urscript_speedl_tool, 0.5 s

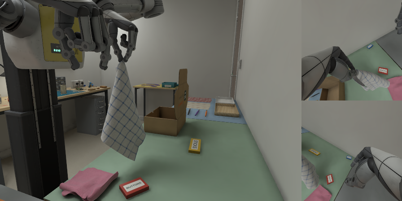R -120 -8 349, 7 96 27, 98 -1 -22, 26, tips 14 21 134, 16 80 136, 7 47 80, -11 44 71. L -85 -26 567, 0 100 0, -98 0 20, 0, tips 17 -43 133, 18 -58 134, 7 -49 67, -11 -46 60. Base. Camera 344, 0 19 98, 100 0 0

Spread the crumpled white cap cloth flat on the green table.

speedl(in_tool([-0.004, -0.006, 0.073, 0.00, 0.00, 0.00]), a=5) # right
rq_move(192) # right
set_thumb([0.000, 0.000, 0.000]) # right
set_index([0.000, 0.000, 0.000]) # right
set_middle([0.000, 0.000, 0.000]) # right
set_ring([0.000, 0.000, 0.000]) # right
speedl(in_tool([-0.051, -0.028, 0.136, 0.01, 0.01, -0.34]), a=5) # left
rq_move(255) # left
set_thumb([0.000, 0.000, 0.000]) # left
set_index([0.000, 0.000, 0.000]) # left
set_middle([0.000, 0.000, 0.000]) # left
set_ring([0.000, 0.000, 0.000]) # left
set_base([0.000, 0.000, 0.000])
